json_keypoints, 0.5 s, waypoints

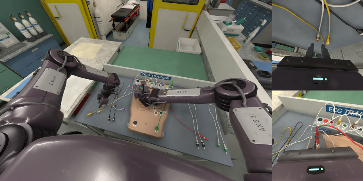R 566 109 129, 73 36 -57, 44 -90 -1, 12. L 394 402 50, -33 47 -82, -82 -57 0, 26. Base. Camera 127 18 718, 58 15 -80, 26 -97 0
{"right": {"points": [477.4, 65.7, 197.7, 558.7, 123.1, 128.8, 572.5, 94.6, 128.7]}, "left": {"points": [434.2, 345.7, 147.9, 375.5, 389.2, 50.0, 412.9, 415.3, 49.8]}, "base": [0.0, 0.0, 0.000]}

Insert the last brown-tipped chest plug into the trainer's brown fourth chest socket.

{"right": {"points": [477.2, 65.4, 185.3, 561.0, 117.5, 116.4, 569.8, 99.5, 116.3]}, "left": {"points": [433.3, 345.4, 143.6, 378.3, 390.0, 44.6, 411.9, 412.8, 44.6]}, "base": [0.2, 0.0, 0.000]}
